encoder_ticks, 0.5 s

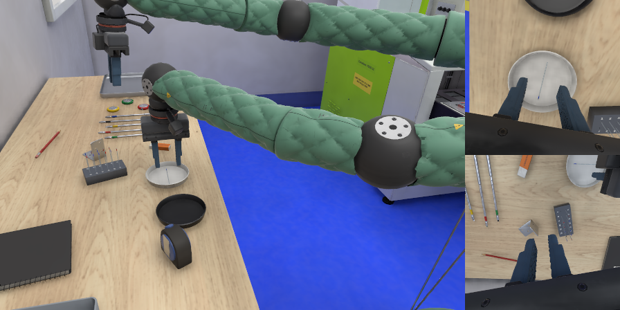R joints 91 39 -77 55 82 -96 -2, 1027 -466 237, 8 2 -100, -29 96 0, 18. L joints 80 -18 -75 36 70 -92 -36, 915 -338 59, 0 0 -100, 100 3 0, 42. Torso joints 646. Camera 936 464 541, -20 -84 -51, -98 22 2
3086,2495,1170,2675,2986,954,2028,18,2961,1844,1192,2457,2843,1002,1637,42,646

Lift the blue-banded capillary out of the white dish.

3119,2483,1175,2653,2989,921,2019,18,2992,1847,1207,2468,2857,972,1644,42,598
